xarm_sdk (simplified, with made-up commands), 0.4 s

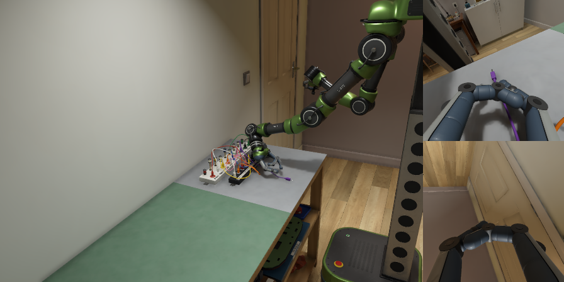R 533 -503 1064, 56 -65 -52, 83 48 28, 0, tips 0 -18 146, 12 -22 97, -12 20 146. L 458 268 851, -86 14 -50, 35 87 -34, 0, tips 0 17 146, 12 21 97, -12 -20 146. Base. Camera -47 1650 1624, 50 -78 -39, -86 -51 -7
right.set_servo_cartesian([533.1, -502.6, 1063.9, 151.4, 53.7, 96.4])
right.set_gripper_position(0)
right.move_thumb(0.0, -17.5, 145.9)
right.move_index(11.5, -21.8, 97.5)
right.move_middle(-11.5, 19.7, 146.4)
left.set_servo_cartesian([458.0, 267.6, 851.3, -145.3, -52.9, 129.5])
left.set_gripper_position(0)
left.move_thumb(0.0, 17.4, 145.8)
left.move_index(11.5, 21.3, 97.3)
left.move_middle(-11.5, -19.6, 146.3)
base.move(0.0, 0.0, 0.0)

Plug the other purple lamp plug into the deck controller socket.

right.set_servo_cartesian([533.3, -502.7, 1063.8, 151.4, 53.7, 96.4])
right.set_gripper_position(3)
right.move_thumb(0.0, -17.6, 145.9)
right.move_index(11.5, -21.2, 97.0)
right.move_middle(-11.5, 20.3, 146.6)
left.set_servo_cartesian([429.7, 271.5, 841.5, -145.5, -52.7, 129.6])
left.move_thumb(0.0, 18.1, 145.8)
left.move_index(11.5, 21.4, 97.8)
left.move_middle(-11.5, -19.7, 146.2)
base.move(0.0, -0.1, 0.0)
